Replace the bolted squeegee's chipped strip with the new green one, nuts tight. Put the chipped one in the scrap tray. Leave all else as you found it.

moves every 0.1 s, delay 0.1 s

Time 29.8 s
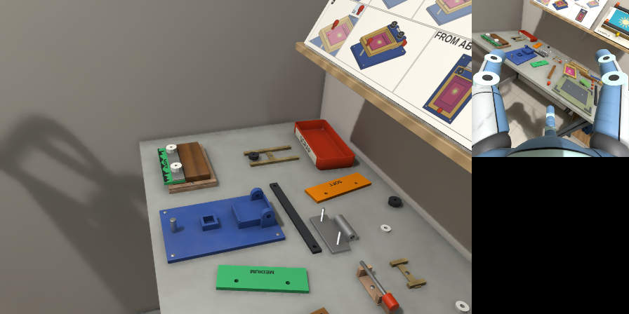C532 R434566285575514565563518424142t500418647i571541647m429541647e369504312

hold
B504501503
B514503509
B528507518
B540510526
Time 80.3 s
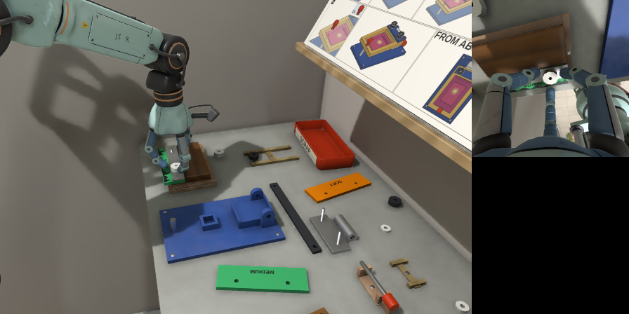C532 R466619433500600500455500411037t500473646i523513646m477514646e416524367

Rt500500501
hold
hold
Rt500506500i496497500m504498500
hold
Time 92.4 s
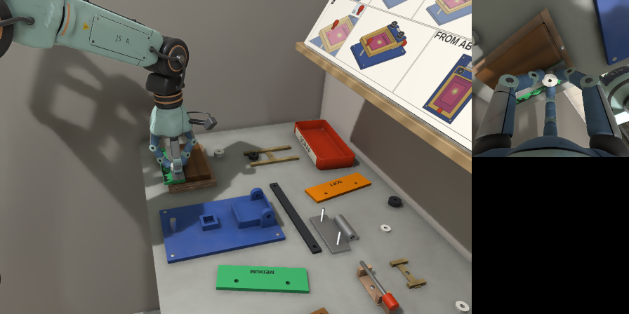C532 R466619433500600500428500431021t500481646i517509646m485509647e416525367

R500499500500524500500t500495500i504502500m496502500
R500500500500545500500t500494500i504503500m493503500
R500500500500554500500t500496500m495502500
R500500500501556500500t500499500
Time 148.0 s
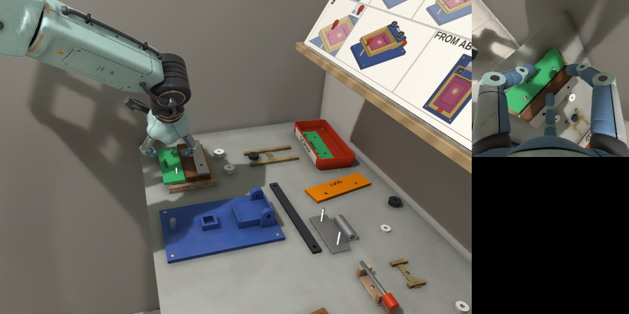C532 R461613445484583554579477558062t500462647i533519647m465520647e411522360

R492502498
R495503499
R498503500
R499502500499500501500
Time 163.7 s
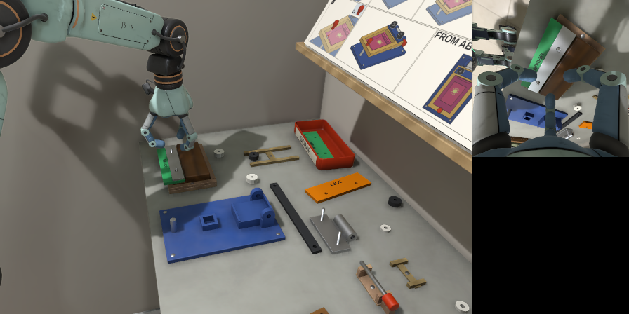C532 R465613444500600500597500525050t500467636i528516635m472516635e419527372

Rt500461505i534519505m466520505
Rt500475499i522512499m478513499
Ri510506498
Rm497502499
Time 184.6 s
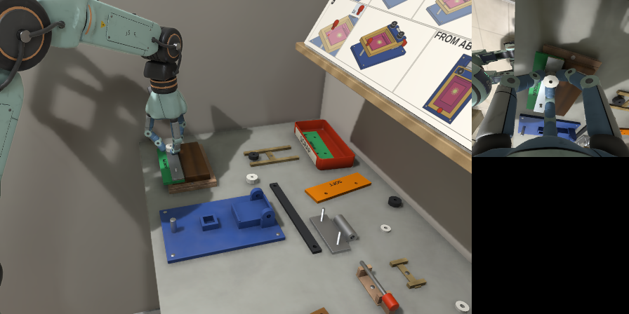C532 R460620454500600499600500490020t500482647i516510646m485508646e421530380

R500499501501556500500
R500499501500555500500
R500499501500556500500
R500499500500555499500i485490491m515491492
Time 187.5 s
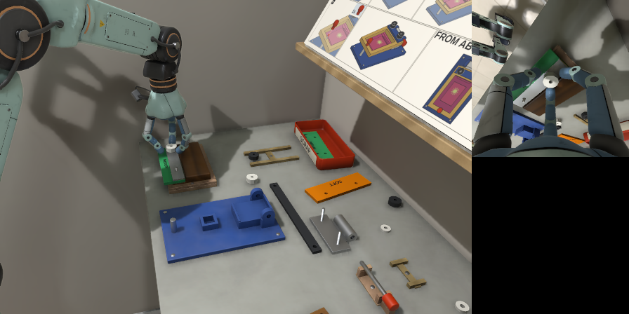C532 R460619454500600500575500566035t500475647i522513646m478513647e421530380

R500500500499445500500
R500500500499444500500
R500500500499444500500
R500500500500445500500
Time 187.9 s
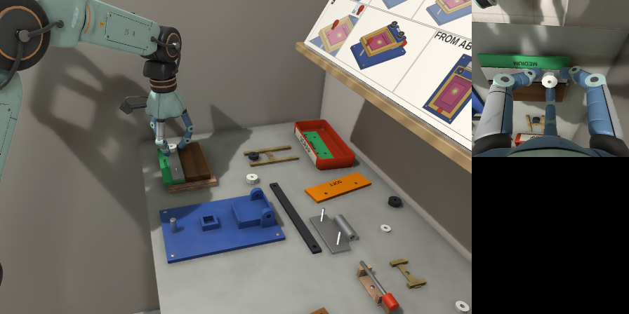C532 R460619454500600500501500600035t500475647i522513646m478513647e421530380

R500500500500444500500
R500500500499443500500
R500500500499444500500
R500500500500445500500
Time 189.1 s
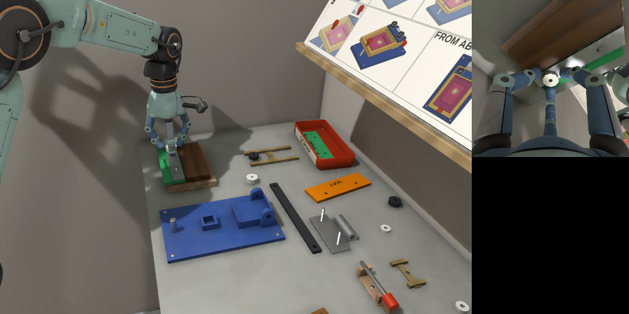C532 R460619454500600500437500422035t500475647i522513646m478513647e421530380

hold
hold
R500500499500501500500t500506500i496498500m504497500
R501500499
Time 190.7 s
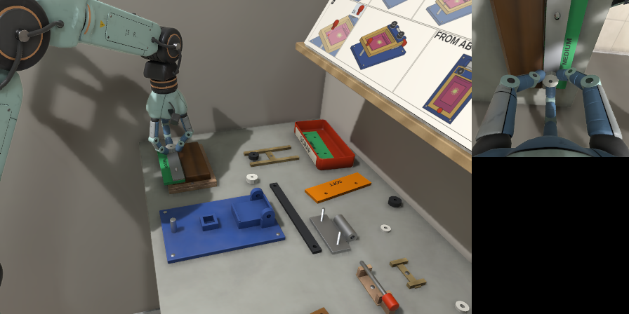C532 R460620454500600500407500538020t500482646i517509646m485509646e421530380

R500500500500556500500
R500499500500557500500
R500499500500556500500
R500500500501555500500
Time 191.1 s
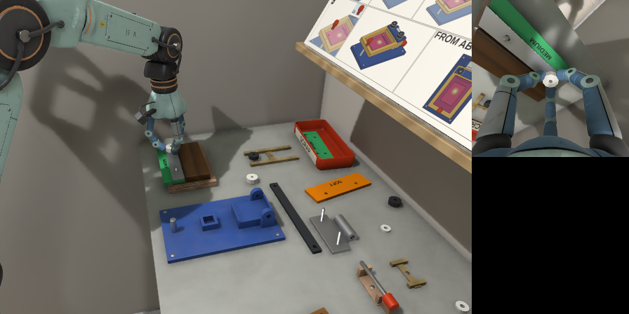C532 R460620454500600500458500591020t500482646i517510646m485509646e421530380

R500500500501555500500
R500499500500556500500
R500499500500556500500
R500499500500555500500
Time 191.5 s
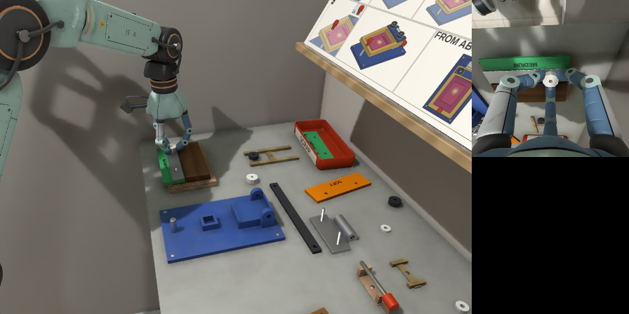C532 R460620454500600500540500592020t500482646i517510646m485509646e421530380

R500499500501555500500
R500500500501556500500
R500499500500556500500
R500499500500556500500i485491492m514489491
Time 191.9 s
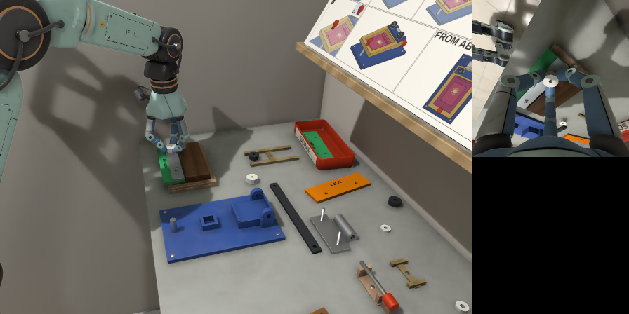C532 R460620454500600500598500521020t500483646i517510646m485509646e421530380

R500500500500555500500
R500499500500555500500
R500499500500555500500
R500499500501555499500
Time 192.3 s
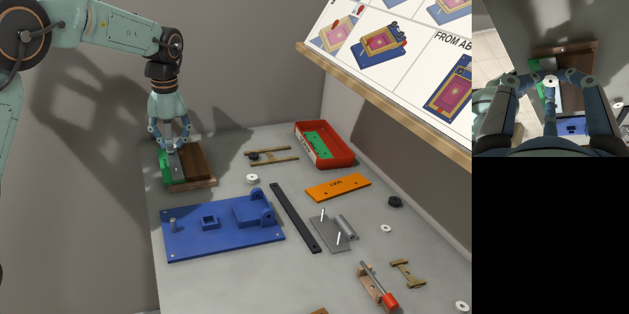C532 R460620454499600500581500441020t500482646i517510646m485509646e421530380

R500499500500556499500
R500499500500556500500
R500500500500556500500
R500500500500551500500
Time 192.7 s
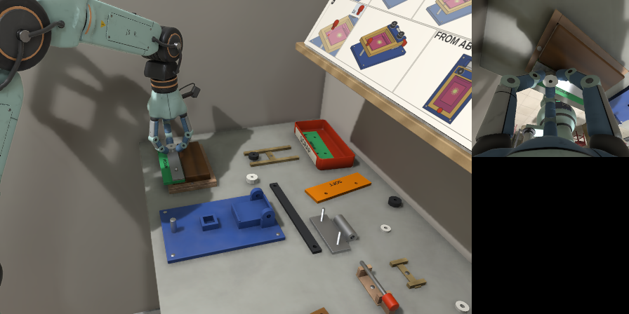C532 R460619454500600500519500402020t500483646i516510646m484509646e421530380

R500500500500533500500
hold
hold
hold
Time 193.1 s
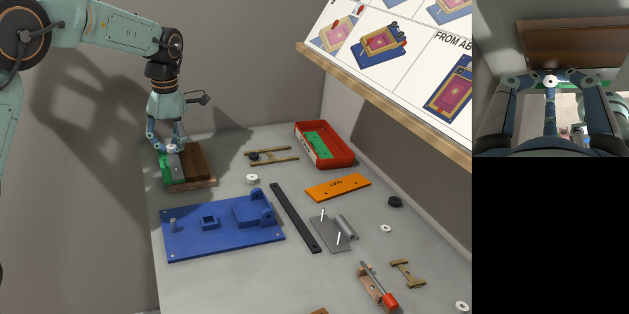C532 R460620454500600500470500405020t500482646i516510646m484509646e421530380

Rt500507497i493495496m508494496
Rt500499500i499500500m501500500
R500499500500499500500t500498500i502501500m498501500
R500499500500495500500t500496500i503502500m496502500
R500499500500476500500t500494500i505503500m495503500
R500500500500456500500i505503500m495503500
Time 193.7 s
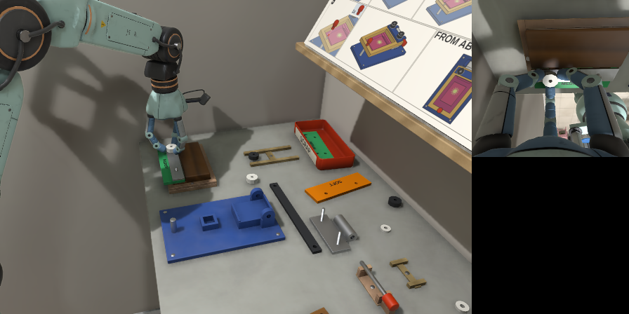C532 R460619454500600500474500404025t500480647i518511646m482510647e421530380

R500500500500446500500i502501500m497502500
R500500500500444500500
R500500500500445500500
R500500500500445500500
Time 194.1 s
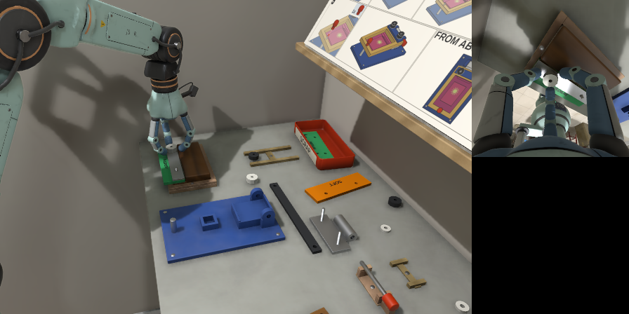C532 R460619454500600500555500416035t500475647i522513646m478512647e421530380

R500500500500444500500
R500500500499445500500
R500500500499443500500
R500500500500444500500
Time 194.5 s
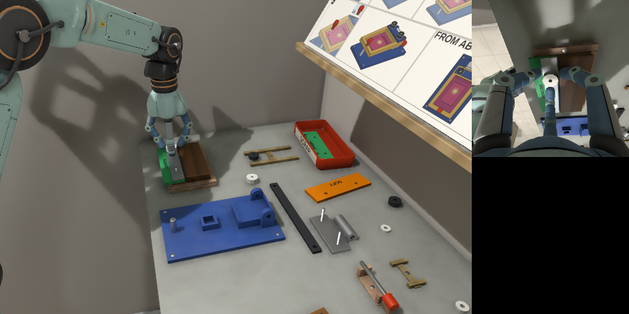C532 R460619454500600500599500486035t500475647i522513646m478512647e421530380

R500500500500444500500
R500500500500444500500
R500500500499444500500
R500500500499445500500
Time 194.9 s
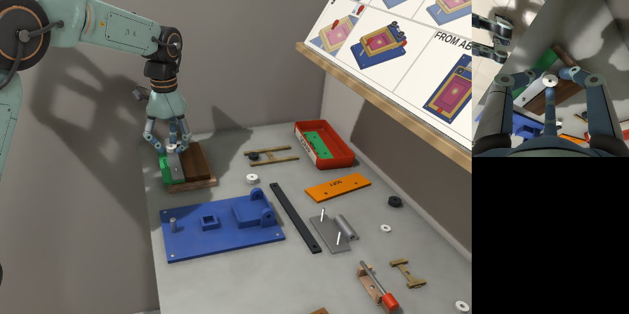C532 R460619454500600500576500565035t500475647i522513646m478512647e421530380

R499500500500444500500
R500500500500444500500
R500500500499444500500
R500500500499444500500
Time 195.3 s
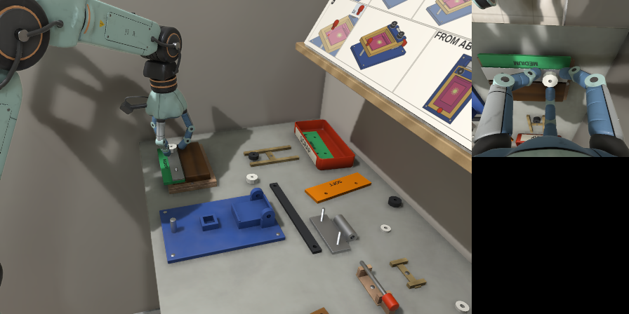C532 R460619454500600500512500599035t500475647i522513646m478512647e421530379

R500500500500445500500
R500500500500444500500
R500500500499444500500
R500500500499445500500
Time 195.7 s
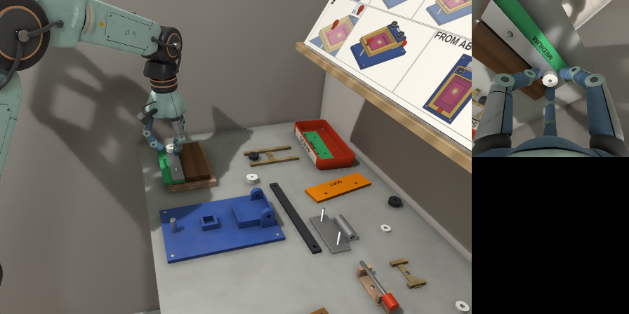C532 R460619454500600500426500568035t500475647i522513646m478512647e421530380

R500500500500444500500
R500500500500443500500
R500500500500445500500
R500500500500445500500
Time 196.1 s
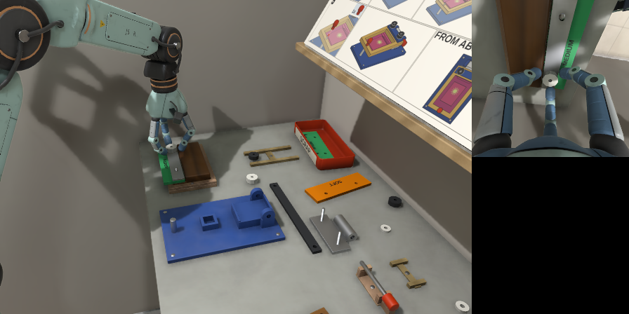C532 R460619454500600500400500500035t500475647i522513646m478512647e421530380

R500500500500444500500
R500500500500448500500
R500500500500467500500
R500500500500489500500
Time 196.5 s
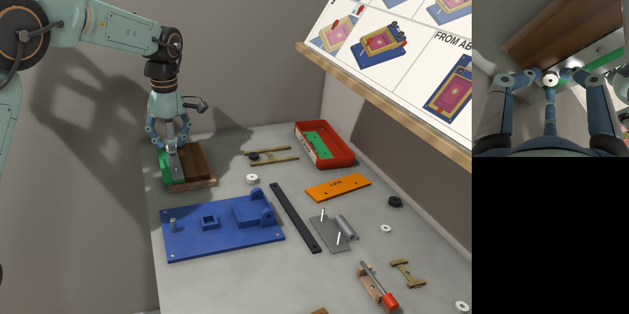C532 R460619454500600500436500423035t500475647i522513646m478512647e421530380

hold
hold
Rt500506500i496498501m505497500
R500500500500501500500
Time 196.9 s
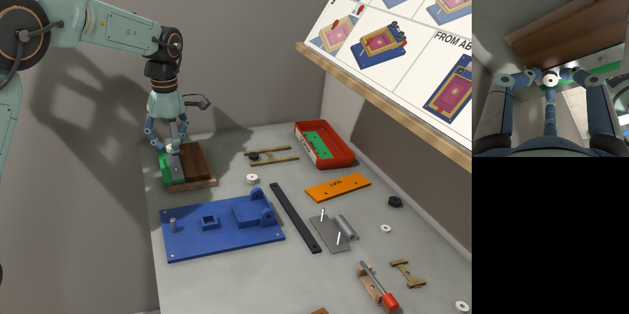C532 R460619454500600500440500420033t500475647i521512646m479512647e421530380

Rt500506500i496498500
R500500500500501500500t500506500i495497500m505497500
Rt500506500i495497500m505497500
R500500499500505500500t500500499i495497500m501500500
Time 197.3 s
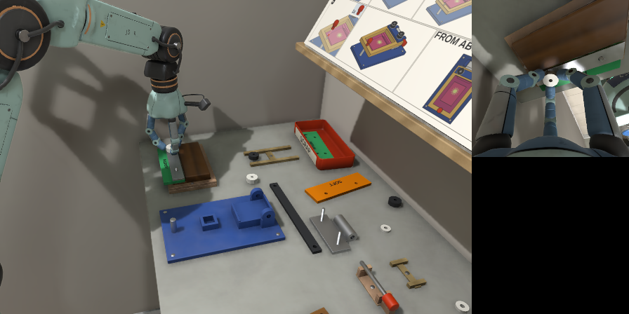C532 R460619454500600500439500421022t500482648i517510648m483509647e421530380

R500501499500524500500t500506497i494496496m507496496
R500501500500544500500t500511494i488493492m513493492
R500500500500554500500t500516493i484491490m518490490
R500500500500556500500m516491491
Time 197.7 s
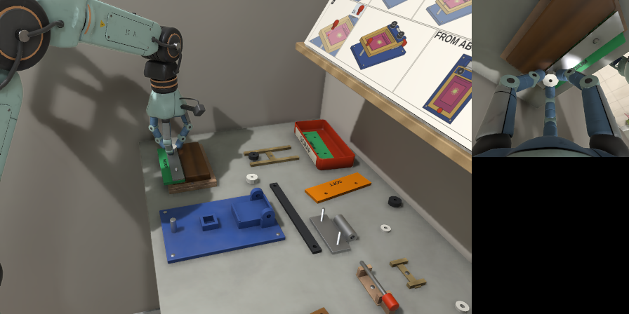C532 R460619454500600500406500466020t500482647i516509646m485509646e421530380

R500500500500556500500t500514494
R500499500500555500500t500513494
R500499500500555500500
R500499500500555500500
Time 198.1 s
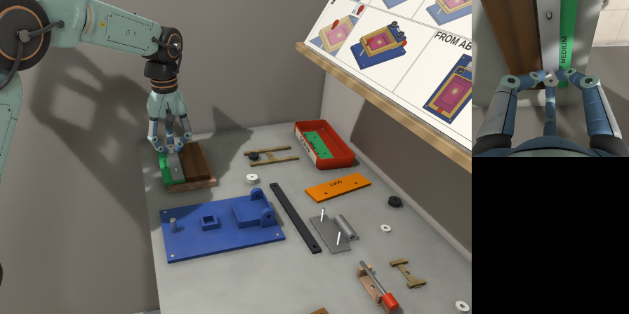C532 R460619454500600500413500549020t500483647i516510646m485509646e421530380

R500500500500555500500
R499500500500556500500
R499499500501556500500
R500499500501556500500
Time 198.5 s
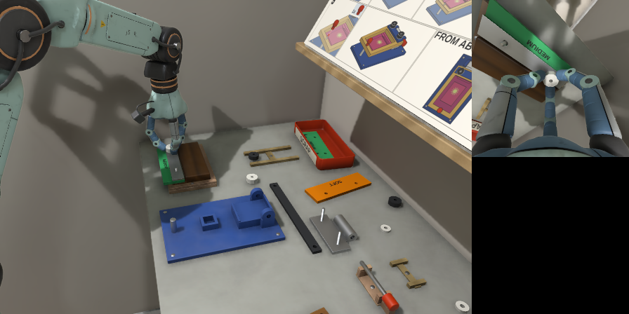C532 R460620454500600500467500595020t500483647i516510646m485508646e421530380

R500499500500556500500
R500499501500556500500
R500499501501556500500
R500499501501556500500
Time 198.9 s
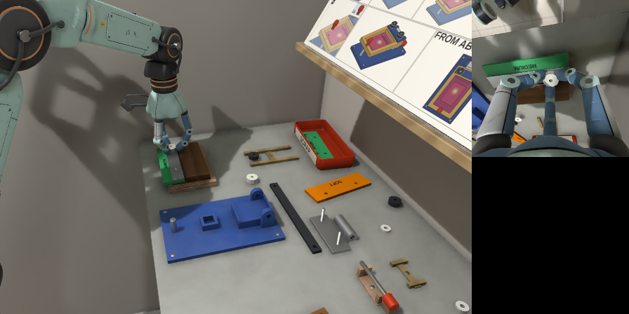C532 R460620454500600500558500581020t500483647i516509646m484508646e421530380

R500499501500556500500
R500499501500556500500
R500499501501556500500
R500499500501555499500
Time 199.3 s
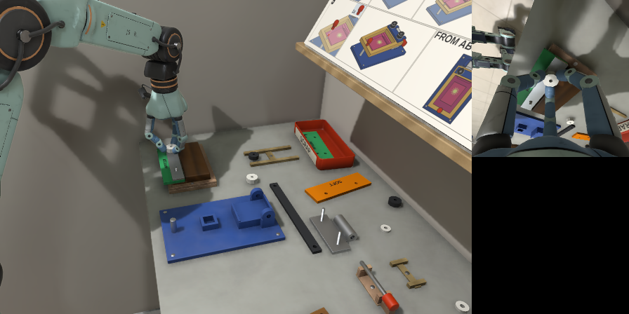C532 R460619454500600500598500521020t500483647i516510646m484508646e421530380

R500499500500556500500
R500500501500555500500
R501500500500556500500i484489491
R500499500501556499500
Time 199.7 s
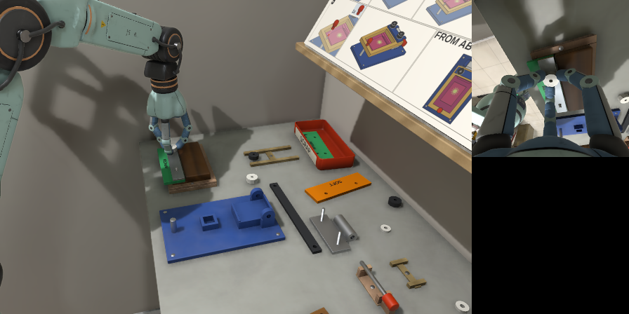C532 R460620454499600500574500432020t500483647i516510646m484508646e421530380

R500499500501556499500
R500499500500556500500
R501500500500555500500
R500500500500552500500
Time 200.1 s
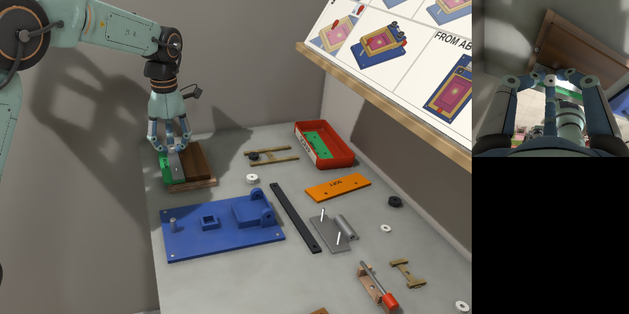C532 R460620454500600500498500400020t500483647i516509646m485508646e421530380

R500499500500532500500
R500499500500510500500
R500499500500502500500t500511495i486491492m514494493
Rt500509496i488493494m511495495
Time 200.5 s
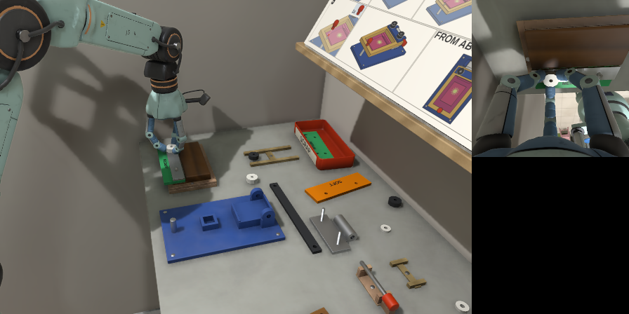C532 R460619454500600500469500405020t500483647i516509647m485509646e421530380

Rt500507497i491494495m508496496
Rt500502499i497498499m503498499
R500500500500499500500t500499500i501500500m499500500
Rt500497500i502501500m497501500
R500500499500495500500t500495500i504502500m496502500
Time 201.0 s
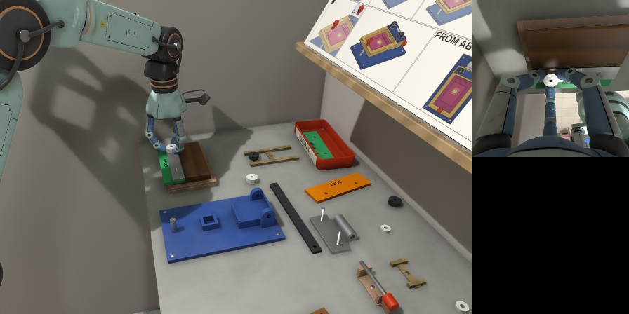C532 R460619454500600500470500405023t500481647i518510647m483510647e421530380

R500500499500476500500t500493499i505503499m494503499
R500500500500457500500t500495500i504502500m496503500
R500500500500448500500i502501500
R500500500500446500500
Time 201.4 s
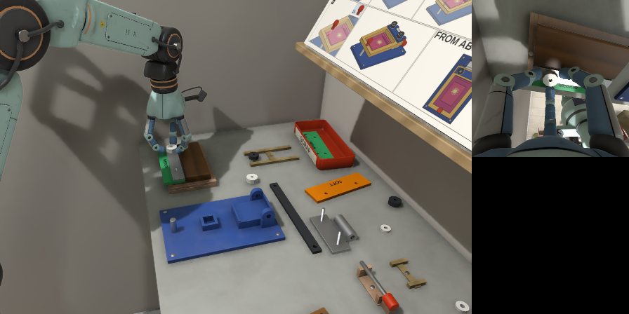C532 R460619454500600500504500400034t500475646i522512646m479512646e421530380

R500500500500446500500
R500500500499445500500
R500500500499446500500
R500500500500447500500
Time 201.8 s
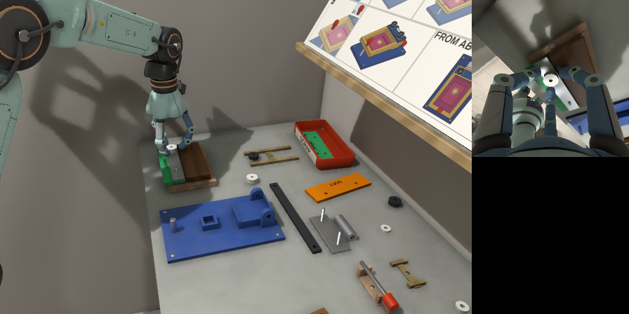C532 R460619454500600500582500443035t500474647i522513647m478513647e421530380

R500500500500446500500
R500500500500446500500
R500500500500446500500
R500500500500447500500
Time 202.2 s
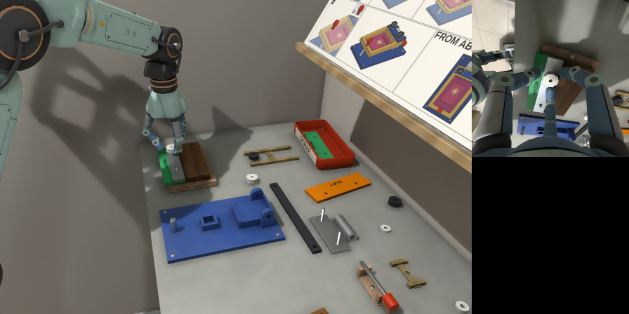C532 R460619454500600500598500522035t500474647i522513647m478513647e421530379

R500500500499446500500
R500500500499445500500
R500500500500445500500
R500500500500447500500
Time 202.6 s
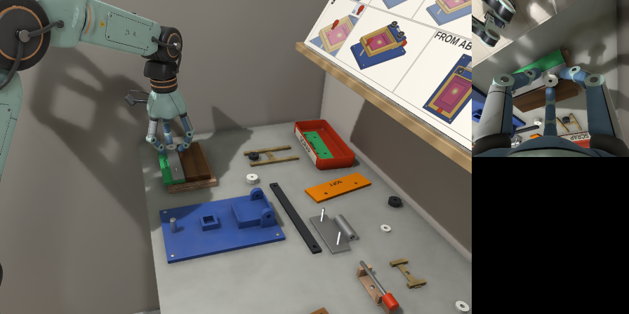C532 R460619454500600500550500587035t500474647i522513647m478513647e421530379

R500500500499447500500
R500500501499445500500
R500500500500445500500
R500500500500446500500
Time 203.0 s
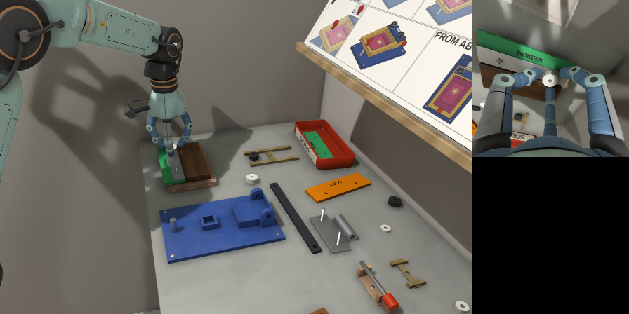C532 R460619454500600500481500598035t500474647i522513647m478513647e421530380

R500500500500447500500
R500500500499446500500
R500500500499445500500
R500500500500446500500
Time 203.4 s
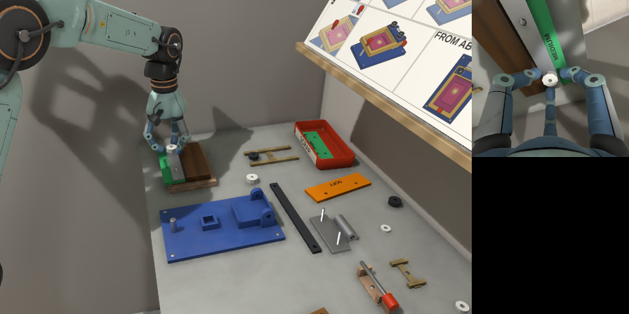C532 R460619454500600500415500553035t500474647i522513647m478513647e421530380

R500500500500446500500
R500500500500447500500
R500500500500445500500
R500500500500449500500
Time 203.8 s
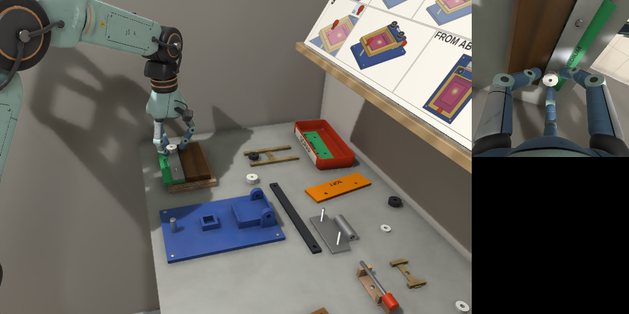C532 R460619454500600500403500474035t500474647i522513647m478513647e421530380

R500500500500468500500
hold
hold
R500500500500500500500
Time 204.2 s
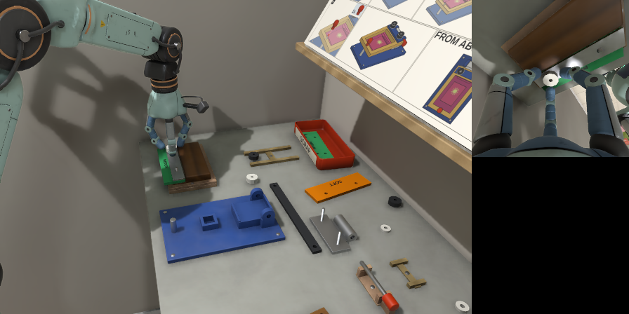C532 R460619454500600500427500432035t500474647i522513647m478513647e421530380

hold
Rt500505500i495497500m504497500
hold
R500500499500501500500t500506500m504497500
Rt500506500i495497500m505498500
R500500500500501500500t500505500i495497500m504498500
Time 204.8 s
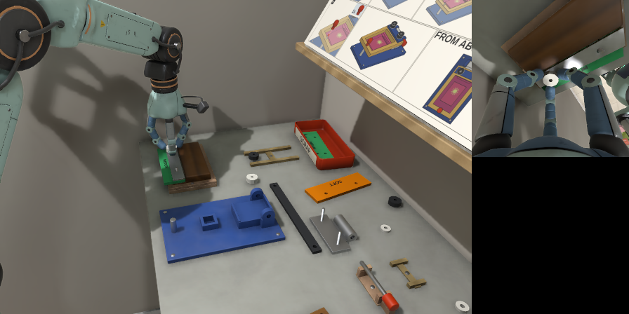C532 R460619454500600500426500432026t500479647i518510647m482510647e421530380

Rt500501500i497499500m505498500
R500500500500503500500t500505497i493496496m506496497
R500501500500515500500t500514493i483490490m516490491
R500501500500528500500t500521488i475485482m524485483
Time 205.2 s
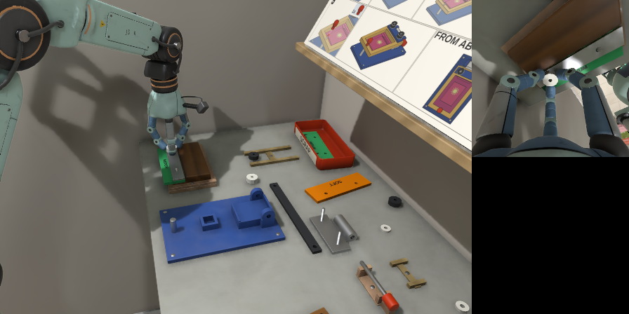C532 R460619454500600500423500437022t500481647i516509647m484510647e421530380

R500500500500534500500t500522488i474485482m525485482
R500499500500535500500
R500499500500534500500
R500499500500534500500
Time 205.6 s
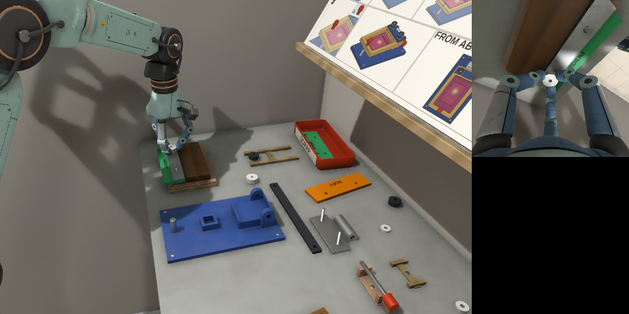C532 R460620454500600500403500475019t500483646i515509646m486510646e421530380

R500499500500534500500m523484484
R500500500500534500500
R500500500500534500500
R500499500500535500500
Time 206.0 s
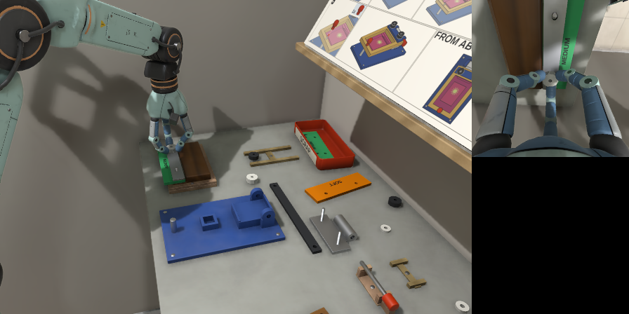C532 R460620454500600500404500527019t500483646i515509646m485509646e421530380

R500499500500534500500
R500499500500534500500
R500500500500534500500
R500500500500534500500
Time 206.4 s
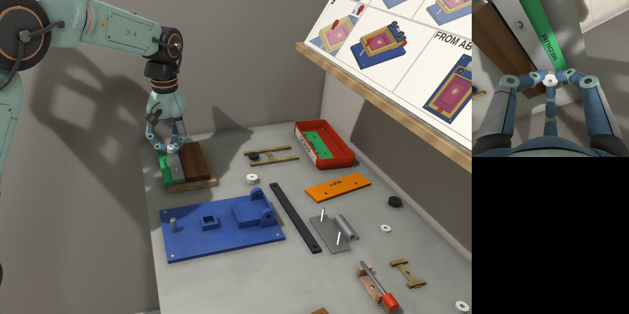C532 R460620454500600500435500576019t500482646i515509646m485509646e421530380

R500499500500534500500
R500499500500535500500i476484483m523483483
R500499500500534500500
R500499500501534500500
